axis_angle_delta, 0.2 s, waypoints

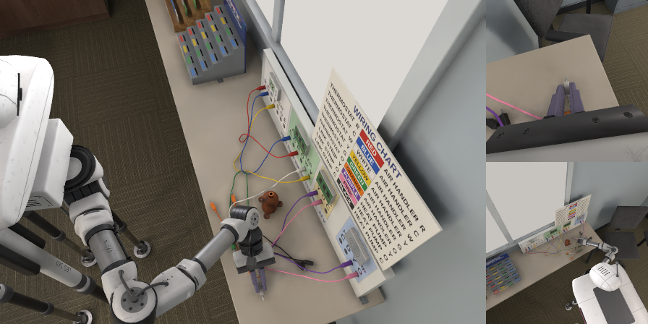R 684 -260 812, 12 -70 -71, -99 -16 0, 11. Base. Camera 609 -462 1850, 6 52 -85, 99 -12 0

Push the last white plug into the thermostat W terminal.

position: -1.0 3.5 7.1; rotation: 0.00 -0.01 1.00 5.8; gripper: 0.0
base: 0.0 0.0 0.0
